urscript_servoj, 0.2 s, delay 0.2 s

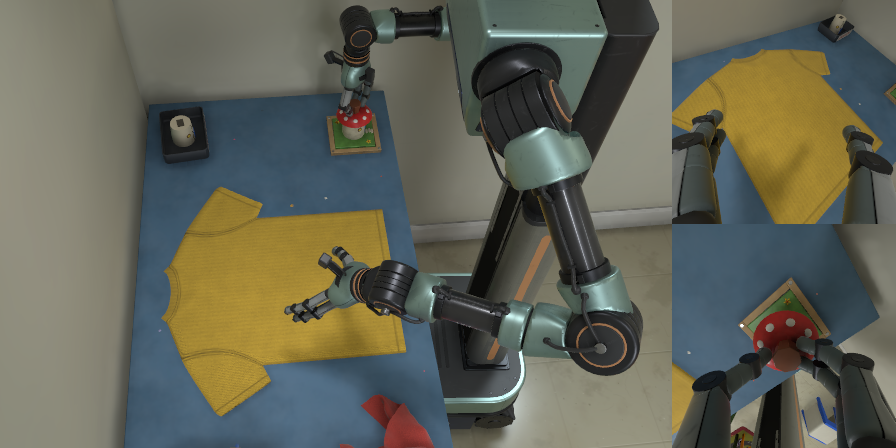R joints -27 19 124 17 -96 132, 272 -293 109, 0 -1 -100, -52 -85 1, 26, tips 0 -22 145, 12 21 146, -12 20 145. L joints -39 46 127 51 -37 77, 360 241 187, 54 -45 -71, -54 -83 12, 126, tips 0 75 145, 12 -74 147, -12 -74 147. Torso joints 857. Base. Camera 348 899 1321, -2 -57 -82, -100 1 1
servoj([-0.4692, 0.3295, 2.1612, 0.2895, -1.6686, 2.2980]) # right
rq_move(203) # right
set_thumb([0.000, -0.022, 0.145]) # right
set_index([0.012, 0.021, 0.146]) # right
set_middle([-0.012, 0.020, 0.145]) # right
servoj([-0.6880, 0.7984, 2.2212, 0.8852, -0.6439, 1.3395]) # left
rq_move(0) # left
set_thumb([0.000, 0.075, 0.145]) # left
set_index([0.012, -0.074, 0.147]) # left
set_middle([-0.012, -0.074, 0.147]) # left
set_torso([0.857])
set_base([0.000, 0.000, 0.0000])

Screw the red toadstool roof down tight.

servoj([-0.4728, 0.3415, 2.1618, 0.3045, -1.6580, 1.3478]) # right
rq_move(204) # right
servoj([-0.6881, 0.7991, 2.2206, 0.8862, -0.6430, 1.3391]) # left
set_base([0.000, 0.000, -0.0001])
